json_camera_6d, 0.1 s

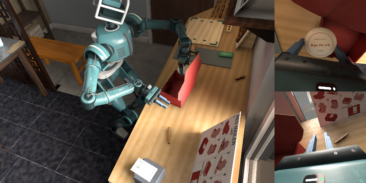R 171 76 1297, 82 54 -20, -55 64 -53, 26. L 319 -152 1494, 15 69 71, -49 67 -55, 101. Base. Camera 1145, -10 -68 -73
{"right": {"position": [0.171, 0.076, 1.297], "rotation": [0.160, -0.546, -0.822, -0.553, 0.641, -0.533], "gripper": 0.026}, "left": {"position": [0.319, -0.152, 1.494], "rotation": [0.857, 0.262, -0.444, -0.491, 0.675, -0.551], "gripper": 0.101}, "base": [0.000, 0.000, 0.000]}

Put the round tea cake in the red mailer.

{"right": {"position": [0.171, 0.076, 1.297], "rotation": [0.160, -0.546, -0.822, -0.552, 0.641, -0.533], "gripper": 0.026}, "left": {"position": [0.289, -0.098, 1.480], "rotation": [0.837, 0.285, -0.467, -0.525, 0.657, -0.541], "gripper": 0.086}, "base": [0.000, 0.000, 0.000]}
